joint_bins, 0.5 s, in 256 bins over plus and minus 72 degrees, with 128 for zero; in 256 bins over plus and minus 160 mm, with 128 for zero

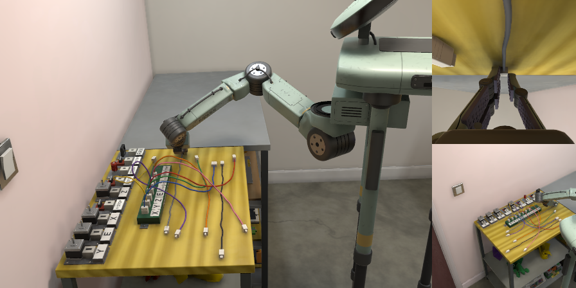R joints 42 112 -109 100 70 -100 -51, 794 -139 28, 22 -74 -64, 96 29 0, 12. Torso joints 610. Base. Camera 155 1284 754, 30 -86 -42, -95 -31 -5

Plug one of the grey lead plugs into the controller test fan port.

133 128 134 126 134 131 122 0 128 128 128 128
